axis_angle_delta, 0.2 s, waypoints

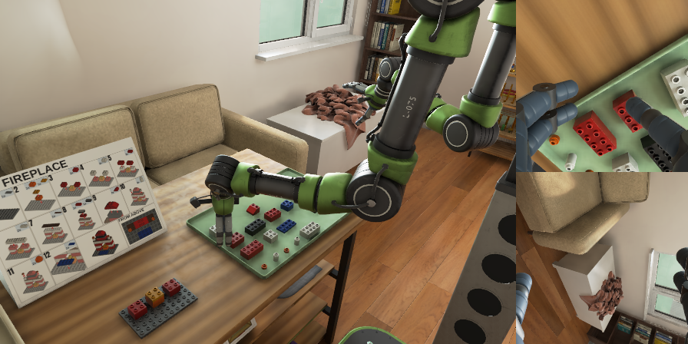R 538 -410 269, 83 -23 -50, 51 -4 86, 126, tips 0 -75 146, 12 74 147, -12 74 147. L 479 301 71, -3 2 -100, 78 -63 -4, 43, tips 0 31 145, 12 -30 147, -12 -30 147. Base. Camera -146 858 751, 58 -64 -50, -72 -69 4

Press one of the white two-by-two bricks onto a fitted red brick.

right position: 0.0 0.0 0.0; rotation: 0.92 0.12 0.36 0.1; thumb: 0.0 0.0 0.0; index: 0.0 0.0 0.0; middle: 0.0 0.0 0.0
left position: 0.3 -6.8 0.0; rotation: -0.08 -0.05 -1.00 10.0; gripper: 4.3; thumb: 0.0 0.0 0.0; index: 0.0 0.0 0.0; middle: 0.0 0.0 0.0
base: 0.0 0.0 0.0
